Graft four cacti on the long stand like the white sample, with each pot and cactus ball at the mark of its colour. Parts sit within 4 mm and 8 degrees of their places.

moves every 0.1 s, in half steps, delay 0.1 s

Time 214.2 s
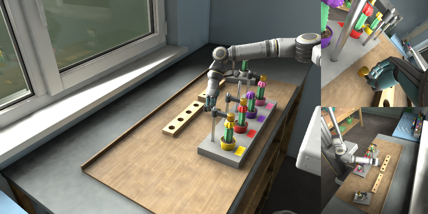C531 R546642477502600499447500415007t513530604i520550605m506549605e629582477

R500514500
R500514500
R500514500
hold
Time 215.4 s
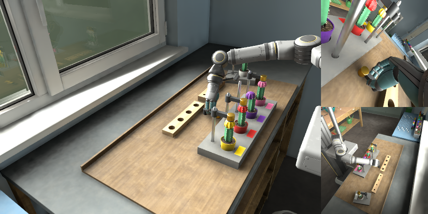C531 R546646477502600499447500415010t513528604i520552605m506551605e629584477

R500478500t500497500i500504500m500503500
R500458500i500502500m500503500e508488500
R502430500t500492500i500507500m500507500
R504404499500502500500t500487500i500512500m500512500
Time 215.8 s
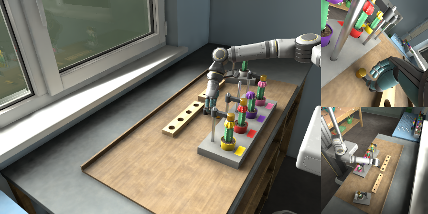C531 R546642477502600499447500416017t513525604i520555605m506555605e629583477

R513382495500504500500t500485500i500514500m499514500
R524370489500506502500i500509500
R543370479500508502500e560436494
R560378472500508502500
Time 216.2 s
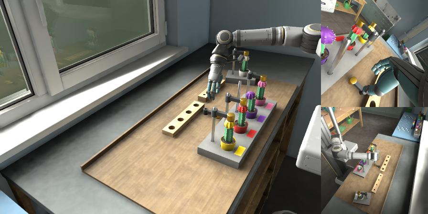C531 R548622476502600499444500417045t513511604i520569605m505569605e633574477

R578390464500508500500
R591402457500508500500
R605422453500508500500
R608448450500508500500e620472466
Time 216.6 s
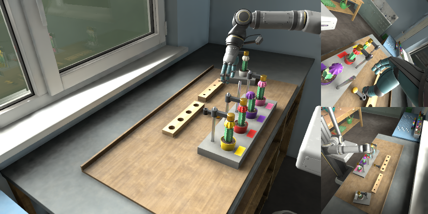C531 R561604470500600500440501420047t513509604i520569605m505570605e647564475

R597496454498508500500
R577538464498508500500
R547560478498506500500
R522558489
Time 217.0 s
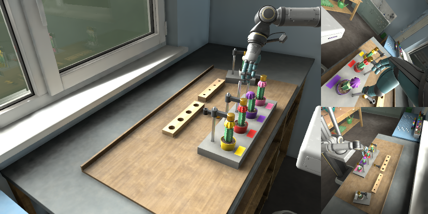C531 R577604463500600500436500423047t513509604i520569605m505570605e666561470

R507538496500502500500
hold
hold
hold
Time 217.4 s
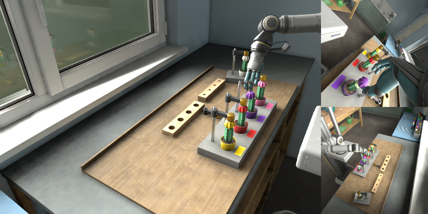C531 R578610462500600500435500424047t513509604i520569605m505570605e670563469

hold
R498516502t500505500i500495500m500495500
R497530505i500498500m500498500
R497544505t499502500i500498500m500498500
R498546502t500502500i500499500m500499500
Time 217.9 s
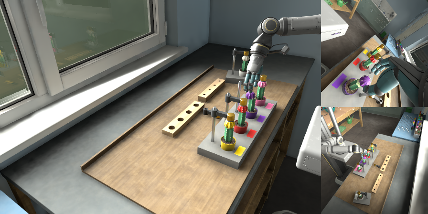C531 R578613462500600500435500424041t513513604i520566605m505567605e670564469

R500540500t500505499i500497500m500496499
R500530500t500501500i500499500m500499500
Rt500505500i500497500m500497500
Rt500499500i500500501m500500501
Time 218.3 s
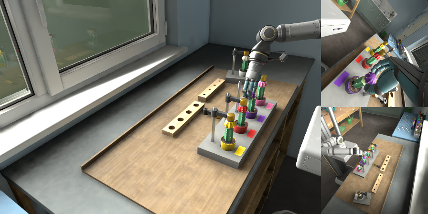C531 R578619462500600500435500424037t513515604i520565605m505565605e669566470

R498502500i500500501
Rt500501500i500498500m500497500
Rt500504500i500493499m500494499
Rm500494499
Rt500504500i500494500m500495500
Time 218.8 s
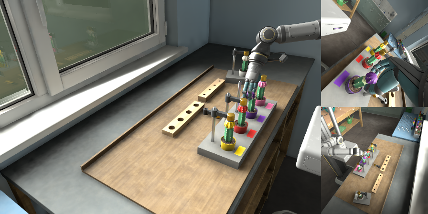C531 R578620462500600500435500424032t513517604i520562605m505562605e669566470

Rt499500500i499500500m501500500
Rt500504499i500499499m500499499
Rt501509498i499497499m500497498
Rt501511498i500495499m500496499
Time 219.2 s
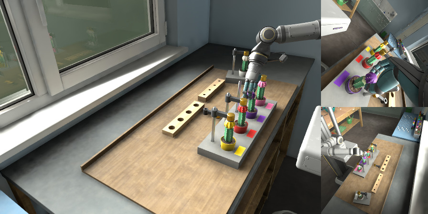C531 R578620462500600500435500424028t513518604i520559605m506559605e669566470

Rt501509498m500496499
Rt501509498i500494499m500495499
Ri499494499
hold
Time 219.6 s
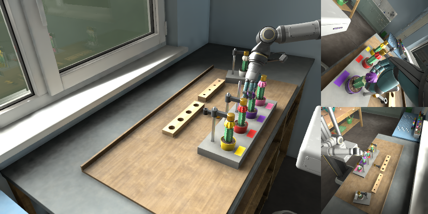C531 R578620462500600500435500424026t513520604i520559605m505558605e669566470

hold
R500496500
R500494500
R504492501
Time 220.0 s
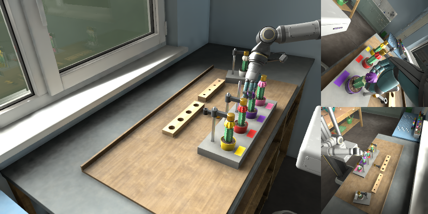C531 R578620462500600500435500424026t513520604i520558605m505558605e669566470

R509494502
R513496502
R513500502
R510502500
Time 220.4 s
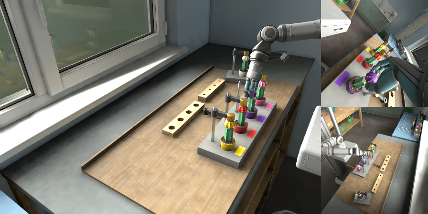C531 R579619463500600500435500424026t513520604i520558605m505558605e670566470

R504506501
hold
R500504500
R500502500
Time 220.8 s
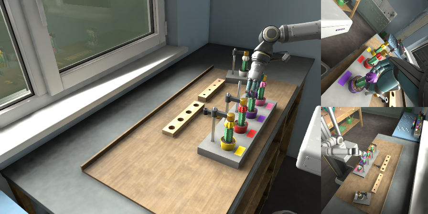C531 R581619463500600500435500424026t513520604i520558605m505558605e671566469

hold
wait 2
Rt500505499i500497499m500498499
R498498500t501500500i500499500m500499500
Rt500499500i500501500m500501500
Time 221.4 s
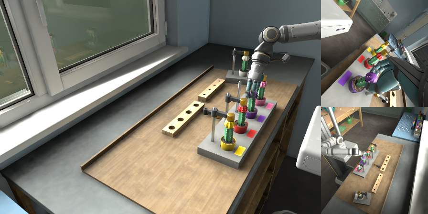C531 R581620463500600500435500424026t513519604i520558605m505558605e672566469

Rt500499500i500502500m500502500
R500494500t500498500i500503500m500503500
R500490500t500498500i500503500m500503500
R500480500t500496500i500505500m500505500
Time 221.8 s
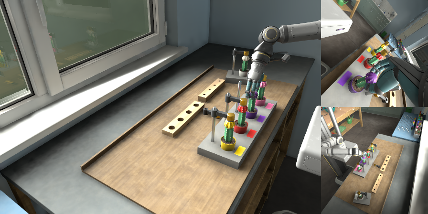C531 R580619463500600500435500424030t513517604i520561605m506560605e671566469

R498466502
R496440503t499497500m500503500e495488497
R489418506498498500500t499502500i500497500m500498500
R470406514498496498500t500505500i500498500m500498500
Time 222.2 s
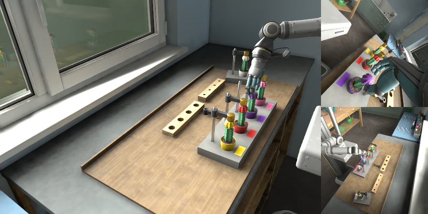C531 R580614463500600500435500424038t513514604i520565605m506565605e671564468

R445412523t500502500
R417440533500496500500t500502500i500499500
R400476540500496500500t500505500i500497500m500497500
R394518543500496500500t500501500i500499500m500499500
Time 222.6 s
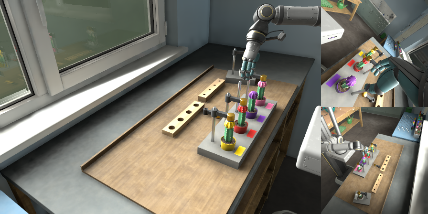C531 R573600466500600499437500422033t513517604i520563605m506563605e663560470

R398548543500496500500t500505500i500497500m500497500
R410574538500496502500t500498500i500501500m500501500
R421592534502496502500e418554518
R438608527502496502500i500501500
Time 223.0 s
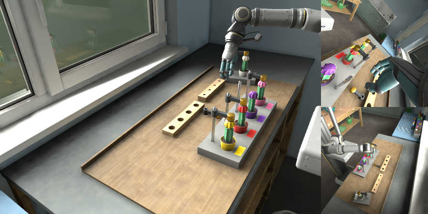C531 R556605473501600499439499421027t513520604i520561605m506560605e644563475

R453616520502496500500
R468614514500496500500
R479606508500496500500
R489586504
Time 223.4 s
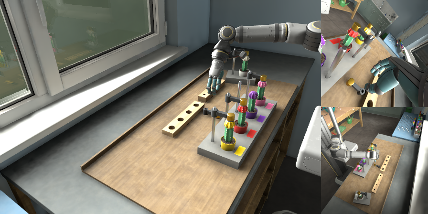C531 R547623476501600499441500419031t513518604i520562605m506562605e634573477

R496564501
R500536500
hold
hold
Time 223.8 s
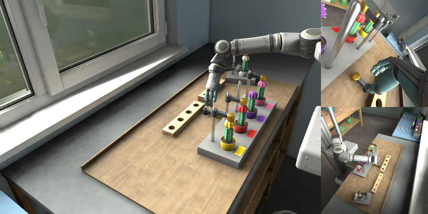C531 R546635477501600499442500419031t513518604i520562605m506562605e632578477

hold
R500500500500498500500
hold
hold
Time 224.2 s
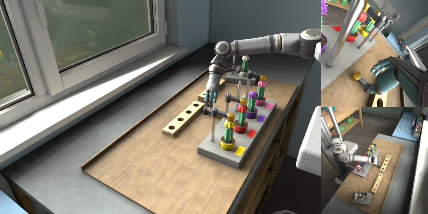C531 R546636477500600499442500418031t513518604i520562605m506562605e632579477

hold
R500514502t500504500i500495500m500495500
R500530502502500502500
R498544500t500504500i500495500e498526502
R500548500t500503500i500495500m500495500
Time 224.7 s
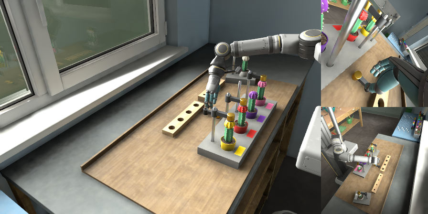C531 R546638477500600499443500418026t513520604i520558605m506559605e632580477

R500540500t500503500i500495500
R500530500t500503500i500495500m500495500
R500516500t500503500i500495500m500495500
R500508500t500503500i500495500m500495500
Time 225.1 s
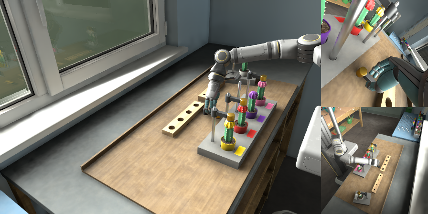C531 R545645477500600500443500418017t513523604i520553605m506554605e631584478

Rt500503500i500495500m500495500
Rt500504500i500494500m500495500
Rt500499500i500499500m500495500
Rt500501500i499498499m500499500
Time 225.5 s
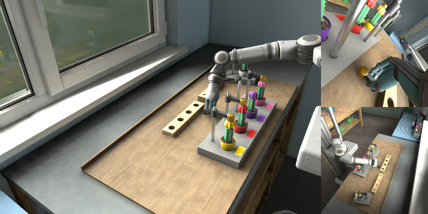C531 R545646477500600500443500418009t513526604i521548606m506548605e631584478

Rt500509497i498495498m499497498
Rt501518494i498492497m499495496
Rt502522492i498490496m499492495
R500496500
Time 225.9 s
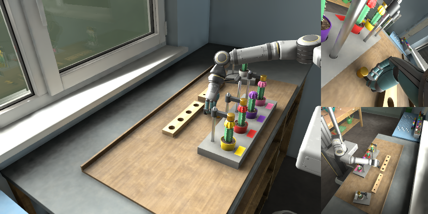C531 R545646477500600500443500418007t513526604i520547605m505547605e631584478

R500486500t503519493i498490496
R500472500
R502448498
R503426493
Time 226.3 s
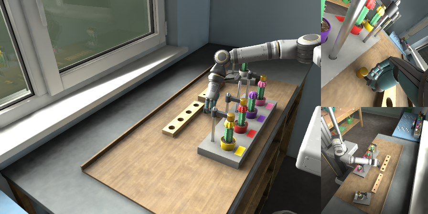C531 R545644477500600500443500418006t513527604i520547605m505547605e631583477

R507404482498500498500
R513392471e520448496
R521388461e529446494
R529390453500500498500e539446492
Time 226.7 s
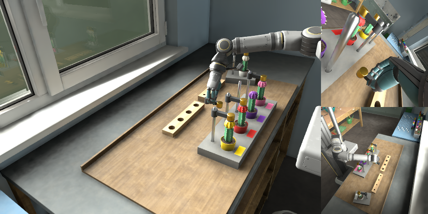C531 R546630475500600500443500418006t513527604i520547605m505547605e634576477

R545398448497500496500
R559406449
R575418458
R588428472
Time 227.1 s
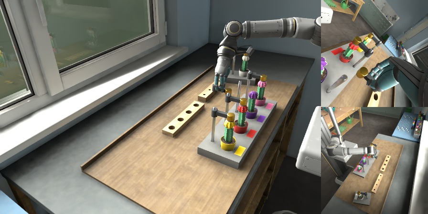C531 R553613467501600499442500418006t513527604i520547605m505547605e642566476

R594444489498500498500
R591458506497500496500
R575476518e563502487
R555490522
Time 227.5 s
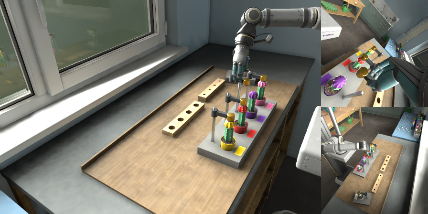C531 R568602464502600499442500418006t513527604i520547605m505547605e656561472

R532498516
hold
hold
hold
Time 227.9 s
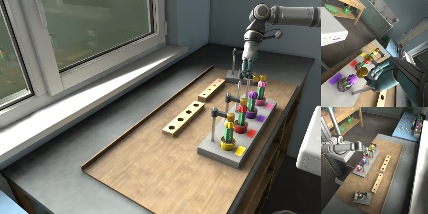C531 R575601466503600498442500418006t513527604i520547605m505547605e662562471

R498500500
R498504498498502498500
R496508499
R496512499498502498500
R498512498
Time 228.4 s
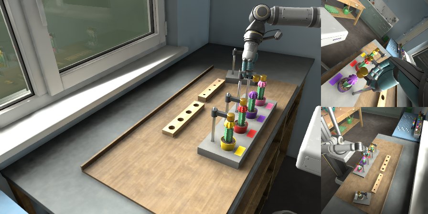C531 R575602466503600497442500419006t513527604i520547605m505547605e661562472

R498512498
R500510500
R500512500
R500512500
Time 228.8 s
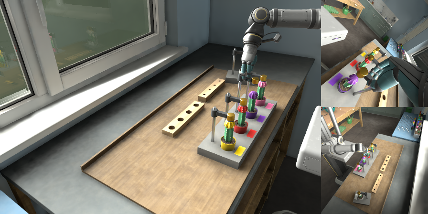C531 R575604466504600497442500419006t513527604i520547605m505547605e661563472

R500514500
R500514500
R500514500
R500514500
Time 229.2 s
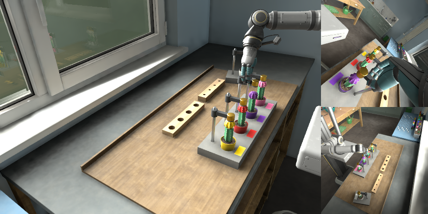C531 R575606466504600497442500419006t513527604i520547605m505547605e661564472

R498514500
R500514500
R500514500
R500514500
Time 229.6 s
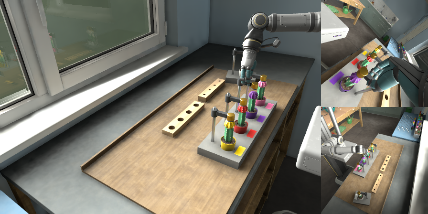C531 R575609466504600497442500419006t513527604i520547605m505547605e662564472

R500514500
R498512500
R498512500
hold
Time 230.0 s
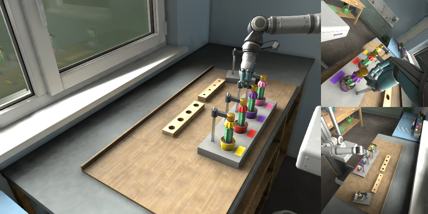C531 R575611466504600497442500419006t513527604i520547605m505547605e662565473

R500504500
hold
hold
Rt501512496i499493497m500495498
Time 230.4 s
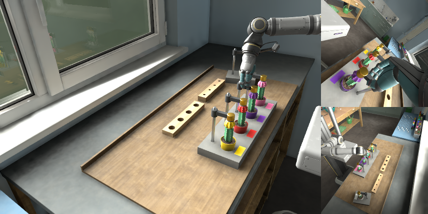C531 R575612466504600497442500419006t513527604i520547605m505547605e662565473

R500498502t500502500i500499500m500499500
Rt500499500i500501500m500501500
Rt500499500i500502500m500501500
R500496500t500499500i500502500m500502500
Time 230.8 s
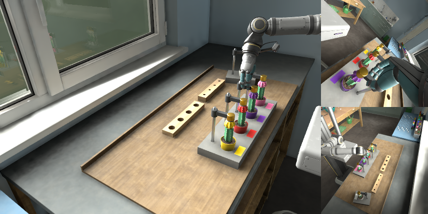C531 R575612466504600497442500419009t512526605i521547606m505548605e662565473

R500492500t500498500i500503500m500503500
R500480500t500496500i499507500m500506500
R500464500t500498500i499504500m500504500
R504436497t500494500i500508500m500508500
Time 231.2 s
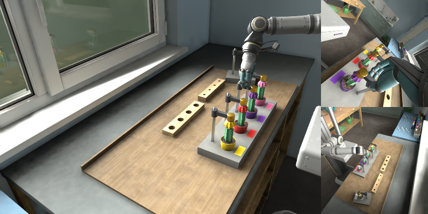C531 R575611466504600497442500419015t512523604i520551606m505551605e662565473

R509414492t500489500i500511500m500512500
R521406484t500484500i500516500m500516500
R530410476t500482500i500518500m500518500e522474479
R533430473t500483500i500517500m500517500
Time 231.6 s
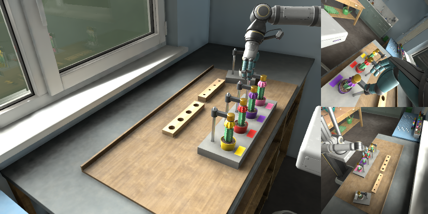C531 R576599465504600497441500419037t512513605i520564606m505564605e663560470

R528450476t501490500
R520474486
R509488492
hold
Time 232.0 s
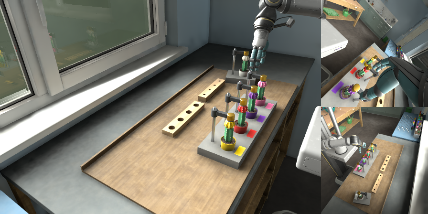C531 R581589461503600497442500419069t513498605i520580606m505580605e667557467

hold
hold
hold
hold
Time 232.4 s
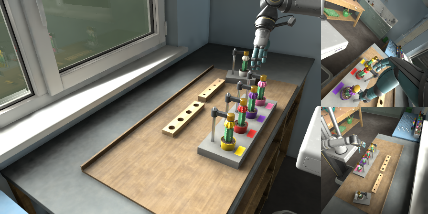C531 R582589460504600497442500419070t513498605i520580606m505581605e667557467

hold
hold
hold
hold
